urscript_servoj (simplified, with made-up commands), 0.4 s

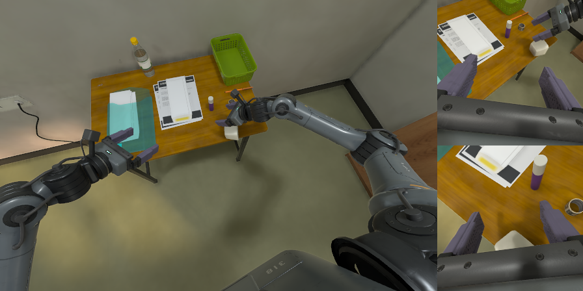R joints 23 51 -39 99 -37 -23 -121, 568 -237 887, 59 38 -71, 55 -84 1, 85. L joints 30 44 -27 118 -60 -13 -115, 507 90 1069, 42 -73 -53, -87 -50 0, 94. Torso joints 466. Base. Camera 210 -26 1574, 32 -17 -93, -46 -89 0
right: servoj([0.4038, 0.8830, -0.6754, 1.7307, -0.6502, -0.4005, -2.1035])
right: rq_move(24)
left: servoj([0.5301, 0.7659, -0.4780, 2.0566, -1.0438, -0.2343, -2.0028])
left: rq_move(0)
set_torso([0.466])
set_base([0.000, 0.000, 0.0000])

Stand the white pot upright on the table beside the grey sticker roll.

right: servoj([0.3992, 1.0346, -0.6750, 1.7039, -0.7721, -0.1075, -2.2541])
right: rq_move(1)
set_base([0.000, 0.000, 0.0002])
